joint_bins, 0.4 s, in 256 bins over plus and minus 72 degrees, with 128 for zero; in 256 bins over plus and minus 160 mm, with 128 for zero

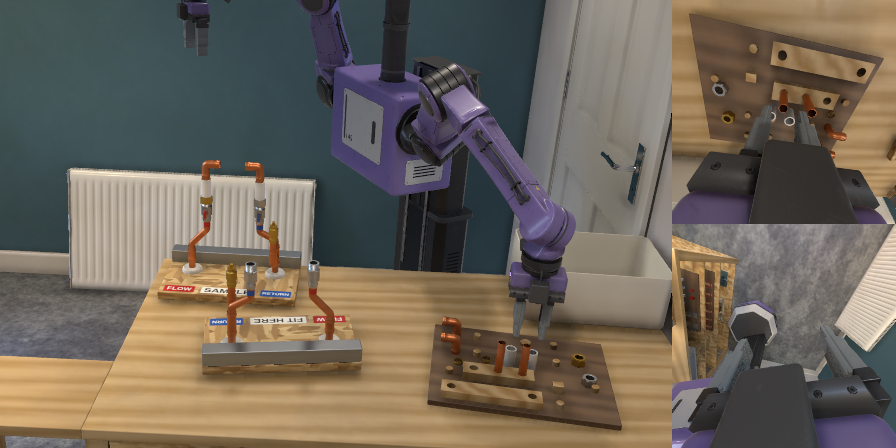R joints 163 -16 -48 88 60 -112 -7, 421 -409 422, 0 0 -100, 0 -100 0, 94. L joints 143 37 -77 85 53 -67 -26, 178 735 127, 0 0 -100, 81 -59 0, 34. Torso joints 692. Base. Camera 1100 1671 878, -44 -80 -41, -89 46 4

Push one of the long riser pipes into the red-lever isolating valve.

128 128 128 128 128 128 128 255 124 134 134 128 127 138 123 76 128 128 128 128
